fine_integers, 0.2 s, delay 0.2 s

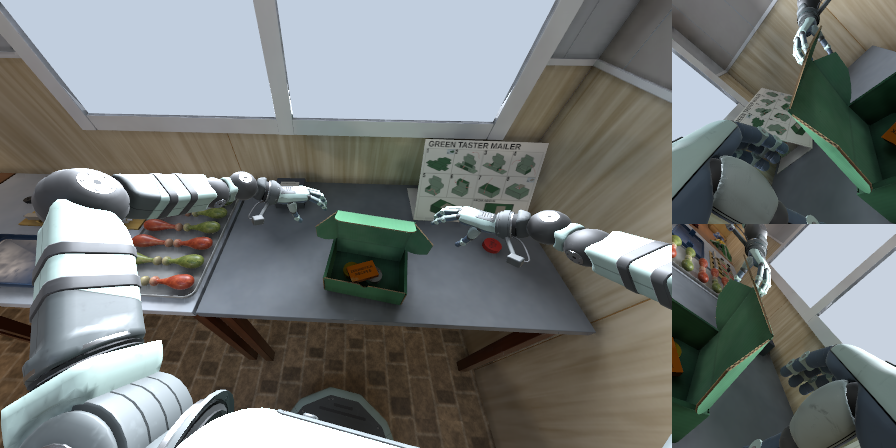R 576 -194 208, 12 40 -91, 42 81 42, 71, tips 13 -2 104, 17 82 106, 3 81 105, -11 82 102. L 579 183 199, 13 -40 -91, -41 81 -42, 70, tips 12 2 105, 18 -81 105, 3 -81 105, -10 -81 102. Base. Camera 133 16 696, 64 14 -76, 21 -98 0
57594,-19389,20827,6909,29600,6691,7136,1255,-212,10447,1740,8230,10555,296,8138,10519,-1085,8201,10164,57911,18274,19871,-6902,29531,-6661,7028,1248,223,10464,1759,-8061,10549,327,-8069,10547,-1028,-8142,10196,0,0,0

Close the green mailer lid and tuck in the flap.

59020,-12473,19668,7655,29649,5035,7117,1255,-312,10447,1740,8030,10555,292,8097,10521,-1089,8167,10167,59178,13072,19474,-7883,29520,-5167,7035,1267,155,10444,1763,-7998,10547,331,-8088,10547,-1023,-8138,10199,-2,3,-3
